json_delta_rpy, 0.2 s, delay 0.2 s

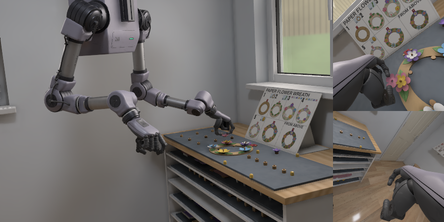R 305 -290 149, 0 0 -100, 99 -15 0, 22, tips 15 21 109, 23 73 110, 5 43 74, -11 40 66, -27 37 59. L 382 406 58, 0 1 -100, -68 -73 0, 11, tips 15 -27 108, 22 -64 109, 5 -43 68, -11 -41 61, -27 -38 55. Base. Camera 904 -1498 519, -40 90 -16, 92 39 -7

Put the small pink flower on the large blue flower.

{"left": {"position": {"x": 23.8, "y": -21.1, "z": 0.1}, "rotation": {"roll": 0.4, "pitch": 0.2, "yaw": -8.5}, "grip": 0.09}}
